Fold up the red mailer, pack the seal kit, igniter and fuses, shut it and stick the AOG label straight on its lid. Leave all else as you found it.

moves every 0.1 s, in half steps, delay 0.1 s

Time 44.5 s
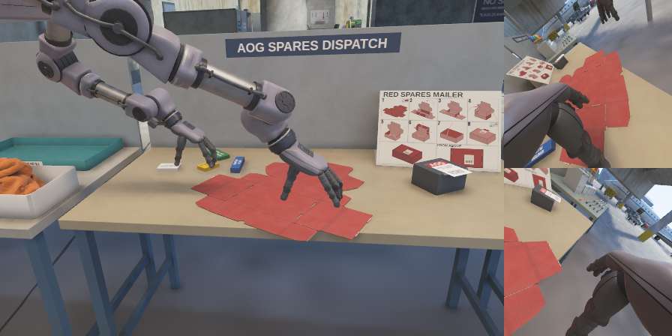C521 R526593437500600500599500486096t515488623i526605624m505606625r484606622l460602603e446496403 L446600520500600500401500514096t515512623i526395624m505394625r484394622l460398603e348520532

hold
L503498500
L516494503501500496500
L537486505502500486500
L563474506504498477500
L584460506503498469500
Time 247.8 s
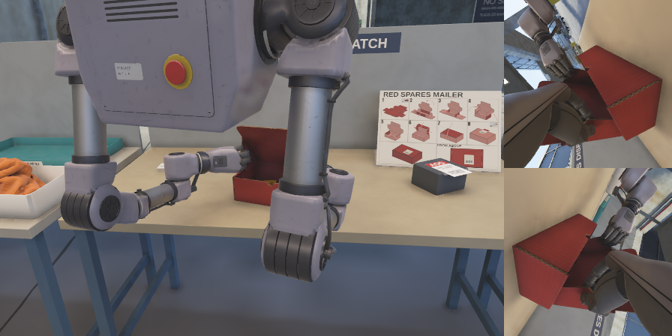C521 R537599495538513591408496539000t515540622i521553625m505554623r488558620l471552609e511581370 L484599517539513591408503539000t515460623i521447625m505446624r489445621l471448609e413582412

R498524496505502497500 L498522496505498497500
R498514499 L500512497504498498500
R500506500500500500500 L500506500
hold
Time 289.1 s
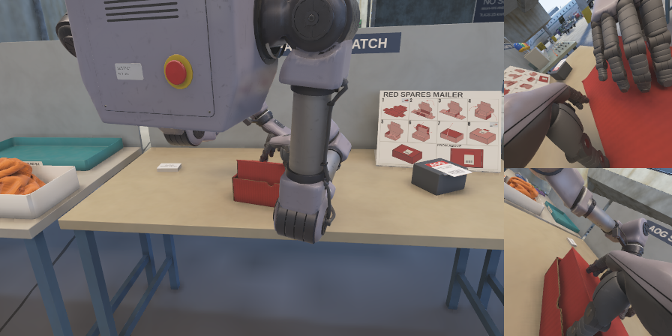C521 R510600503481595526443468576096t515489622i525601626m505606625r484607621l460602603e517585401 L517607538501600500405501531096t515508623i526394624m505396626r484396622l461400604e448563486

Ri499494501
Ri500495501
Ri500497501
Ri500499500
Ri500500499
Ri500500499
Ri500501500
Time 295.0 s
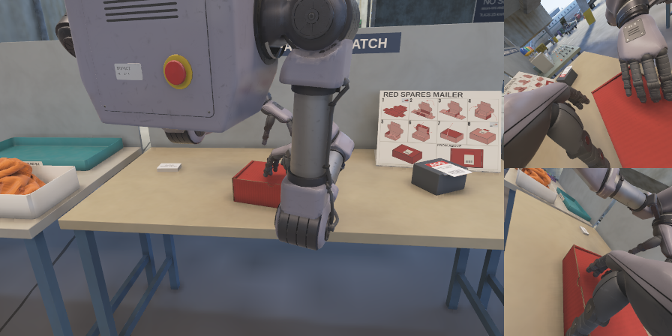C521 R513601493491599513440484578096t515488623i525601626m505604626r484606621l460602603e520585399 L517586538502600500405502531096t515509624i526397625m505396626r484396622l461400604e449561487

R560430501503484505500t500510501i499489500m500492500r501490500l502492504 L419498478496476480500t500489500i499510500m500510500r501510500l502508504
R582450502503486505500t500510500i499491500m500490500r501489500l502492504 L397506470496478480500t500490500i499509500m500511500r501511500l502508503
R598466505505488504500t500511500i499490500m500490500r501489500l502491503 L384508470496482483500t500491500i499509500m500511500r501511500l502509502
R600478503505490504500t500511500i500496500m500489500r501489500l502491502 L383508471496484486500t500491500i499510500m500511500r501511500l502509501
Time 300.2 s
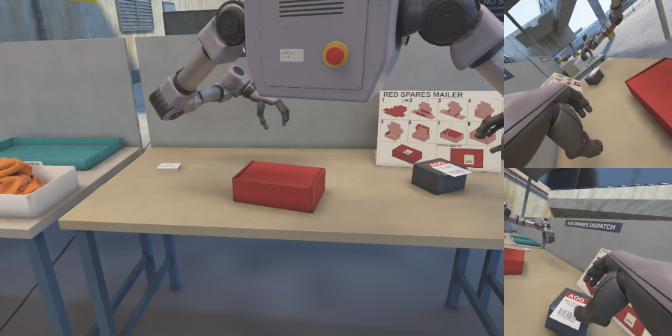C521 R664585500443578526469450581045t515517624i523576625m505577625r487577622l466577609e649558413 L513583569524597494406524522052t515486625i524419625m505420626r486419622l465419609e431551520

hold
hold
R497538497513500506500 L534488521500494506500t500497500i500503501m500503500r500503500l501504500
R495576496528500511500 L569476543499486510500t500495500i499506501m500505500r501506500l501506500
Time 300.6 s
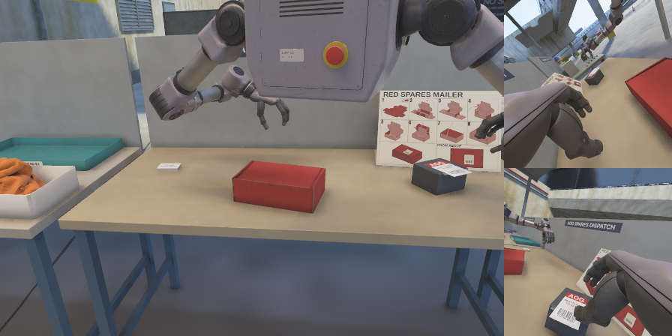C521 R664585500443578526469450581045t515517624i523576625m505577625r487577622l466577609e649558413 L514583569524597494406524522052t515486625i524419625m505420626r486419622l465419609e431551520

R488590498534500513500 L588468554501482511500i499509500m500505500l501506500
R482584503532498512500 L587468553502482513500t500495500i499506500m500506500r500505500l501506500
R463578516520498507500 L585468551502484513500t500496500i500505500m500506500r500505500l501505500
R451566530510500503500 L587468553501484511500t500495500
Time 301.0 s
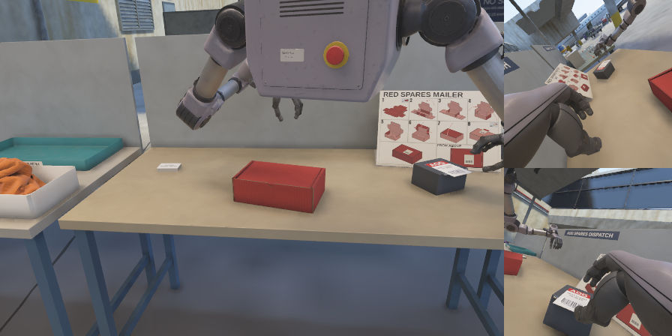C521 R662600500437565541473431568045t515517624i523576625m505577625r487577622l466577609e641566421 L529578579516599497402517512040t515481625i523427626m505426626r487425622l466426609e452561530

R460540526 L585468554501482511500t500497499i500503499m500501499r500503500
R477516515t500502500i500498500m500498500r500498500l500498500 L584470550501482511500t500492498i500505499m500503499
Rt500505500i500495500m500495500r500495500l501495500 L585472548502484513500t500499500i500500499m500501500
Rm500495500l501495500 L588470551502484513500i500499500
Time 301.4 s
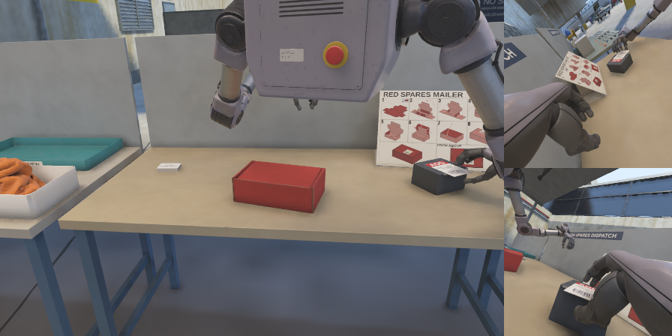C521 R654610505436562545475428564044t515517624i523576625m505576625r487576622l466577609e636571427 L546572590508600498400508500030t515476624i522432625m505430625r487430622l467429609e476563540

Rt499504500i500495500m500495500r500495500l501495500 L584470553502484513500
Rt499504500i500495500m500495500r500495500l501495500 L576472549501484511500m500499500
Rt500504500i500495500m500495500r500495500l501495500 L549482529502490507500
Rt500504500i500495500m500495500r500495500l501495500 L518494510
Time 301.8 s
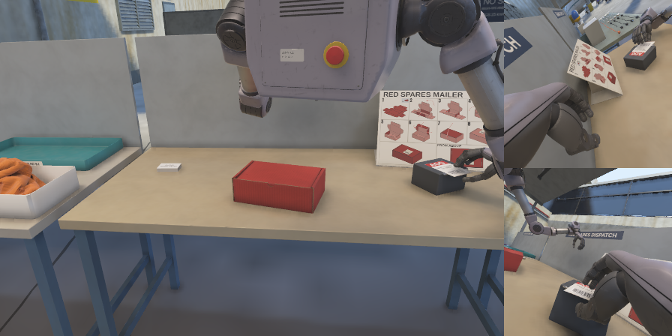C521 R654609505436563544474428565031t515523624i522569625m505569625r487569622l467570609e636571427 L565565602498600499401498487031t515476625i522431625m505430625r487430622l467429609e502556548

Rt500505500i500495500m500495500r500495500l501495500
Rt500505500i500495500m500495500r500495500l501495500
Rt500505500i500495500m500495500r500495500l501495500
Rt500505500i500495500m500495500r500495500l501495500
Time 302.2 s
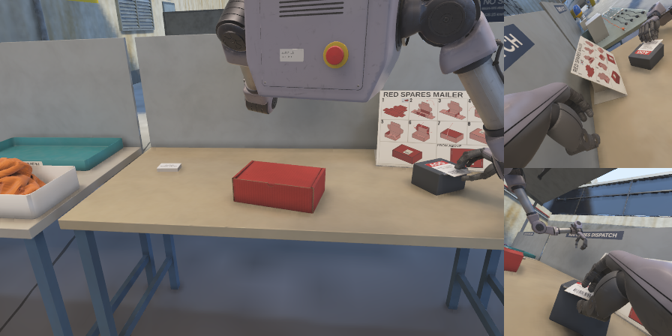C521 R653610505436563544475428565021t515528624i522563625m505563625r488564622l468564609e636571427 L566565602498600500401498487031t515476625i522431625m505430625r487430622l467429609e502556548

Rt500505500i500495500m500495500r500495500l501495500
Rt500505500i499495500m500495500r500495500l501495500
Rt500505500i499495500m500495500r500499500l501495500
Rt500500499i499494500m500495500r500500499l501495500
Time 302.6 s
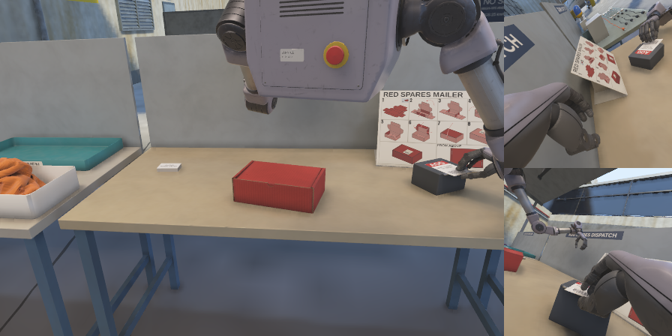C521 R654609505436562544474428564009t515533625i521557626m505557626r488559622l470557609e636571427 L566565602498600500401498487031t515476625i522431625m505430625r487430622l467429609e502556548

Rt500503499i500497499m500499499r500498499l501495500
Rt501509497i500497498m500497498
R497494503t502516495i500496497m500496497r500499500
R498486506t502518495i500495498m500494498r500498499
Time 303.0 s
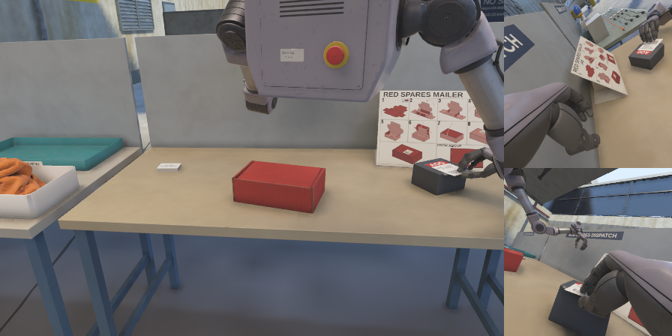C521 R654609505436562544474428564006t515533624i521552625m505557626r488559622l471552609e636571427 L566565602498600500401498487031t515476625i522431625m505430625r487430622l467429609e502556548

R496478507t501513496
R496474507i499493497
R495462512t501511496i499490496m500495498l500499500
R493452515t501508497i499491497m500497499
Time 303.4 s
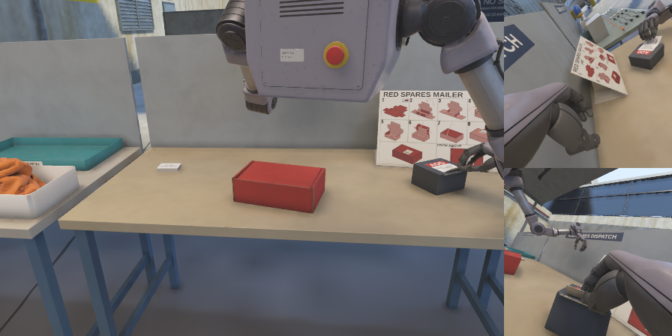C521 R653605507436563544474428564000t516541623i521552624m505554625r488557621l471551609e636571425 L566565602498600500401498487031t515476625i522431625m505430625r487430622l467429609e502556548

R489442525t500506498i499493497m500499499r500501501
R487432534l500499500
R490414531
R489406525502502501500r500499500
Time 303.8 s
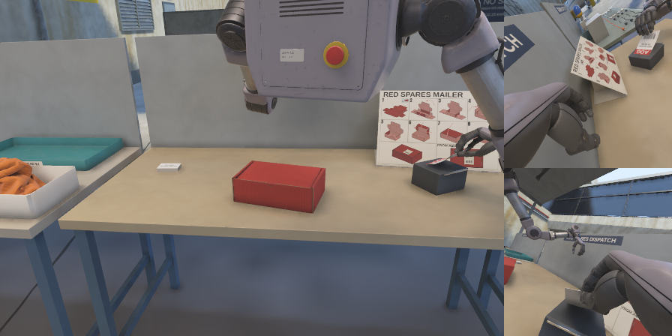C521 R651591512436563544474428565000t515541623i521551624m505554625r488558621l471550609e637569422 L566565602498600500401498487031t515476625i522431625m505430625r487430622l467429609e502556548

R472436542504508501500t501507498
R450480571506514502500t501509497i499493497m500497499r500498499
R436502590507516504500t501511496i499492497
R434504593507512504500
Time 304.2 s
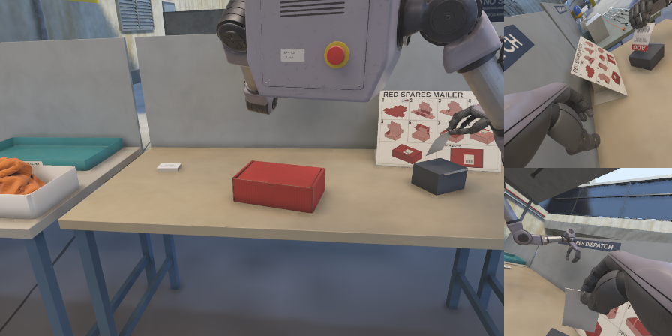C521 R644581524438561550479427564000t515541623i521551624m505554625r488556621l471550609e632573425 L566565602498600500401498487031t515476625i522431625m505430625r487430622l467429609e502556548

R438502592504510501500i499491496m500496498
R439502590504510501500t502511496i499490496
R436502590504508501500
R434504591503506500500
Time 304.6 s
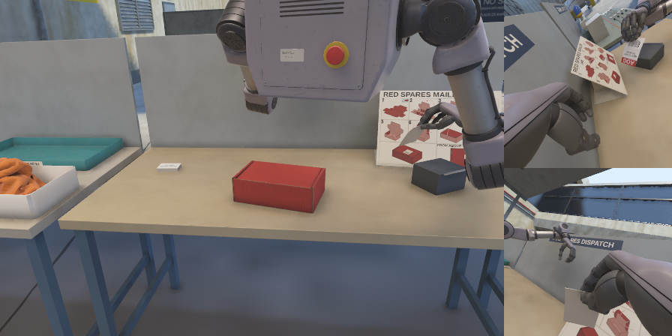C521 R631581543441558556485424563000t515541623i521551624m505554625r488556621l471550609e621578439 L566565602498600500401498487031t515476625i522431625m505430625r487430622l467429609e502556548

R436502590503506500500
R435504592503508500500
R435504589503506500500
R436504587503506500500
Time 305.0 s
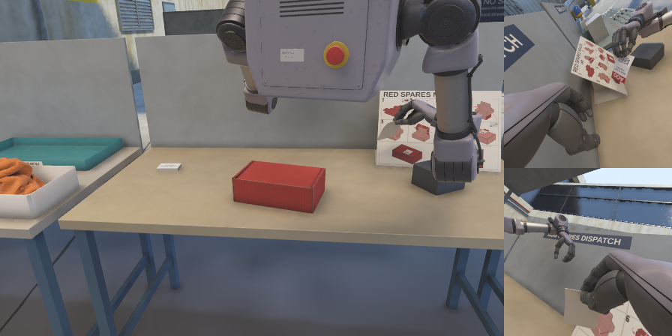C521 R617582562444557560488423562000t515541623i521551625m505554625r488556621l471550609e609579455 L566565602498600500401498487031t515476625i522431625m505430625r487430622l467429609e502556548

R438504589502506501500
R439504587502506501500
R440502583t502512496m500497500
R449502572501504498500
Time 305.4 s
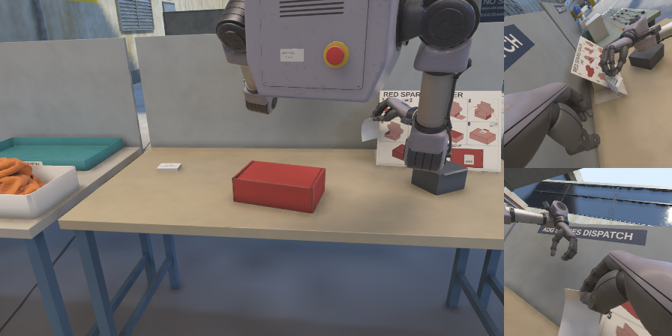C521 R605582579445556562490422562000t515541623i521551624m505553625r488556621l471550609e601577466 L566565602498600500401498487031t515476625i522431625m505430625r487430622l467429609e502556548

R466502550
R480502527
R492502509t501509496i499491496m500498498
Rt501507498i499493497r500501500
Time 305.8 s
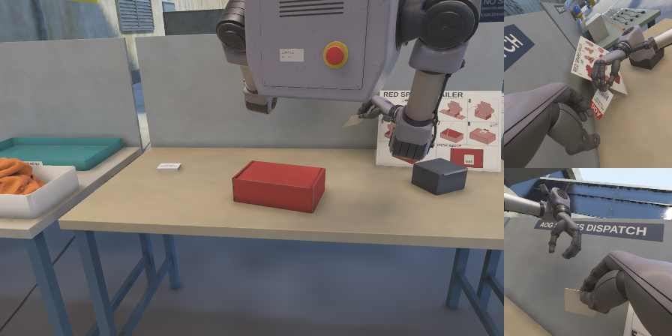C521 R597583590446556563491421561000t515541623i521551624m505553626r488556621l471550609e597573474 L566565602498600500401498487031t515476625i522431625m505430625r487430622l467429609e502556548

R502500501m500499499
hold
R500500500
hold
